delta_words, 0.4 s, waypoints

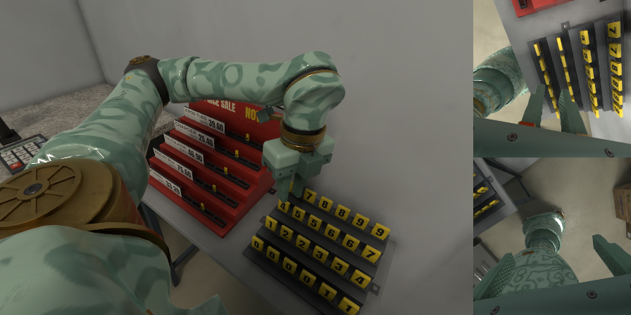R 286 125 -78, 0 100 0, 56 0 -83, 110. L 103 330 308, 1 100 -1, 92 -1 39, 22. Base. Head 56 38. Camera 552, 0 62 78, 100 0 0

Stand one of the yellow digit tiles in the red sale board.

R right 0 L left 14 down 45 away 54 ccw 29 B500500500 E500500
